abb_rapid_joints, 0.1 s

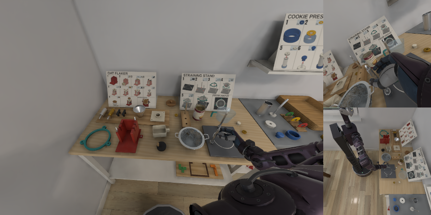R joints 35 101 -107 106 -84 -53 -108, 322 -463 935, 77 53 -35, 55 -83 -6, 23, tips 13 22 104, 20 57 106, 5 57 105, -8 34 55, -18 33 49. Torso joints 710. Base. Head -23 42. Camera 126 -37 1438, 68 -29 -67, -39 -92 0
MoveAbsJ [35.3,101.0,-106.5,105.7,-83.8,-53.0,-108.3], vmax, fine, tool0;
g_MoveTo 22.6;
Set_thumb [12.9,21.7,104.2];
Set_index [19.5,56.9,105.5];
Set_middle [5.1,56.8,105.5];
Set_ring [-8.3,33.7,55.3];
Set_little [-17.7,33.2,49.1];
Set_torso [709.8];
Set_base [0.0,0.0,0.0];
Set_head [-23.1,42.0];

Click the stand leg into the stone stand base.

MoveAbsJ [35.5,100.8,-106.2,105.9,-83.3,-52.5,-108.9], vmax, fine, tool0;
g_MoveTo 13.3;
Set_thumb [12.9,25.7,104.2];
Set_index [19.5,50.9,105.5];
Set_middle [5.1,51.8,105.5];
Set_ring [-8.3,33.7,55.6];
Set_little [-17.9,33.2,49.8];
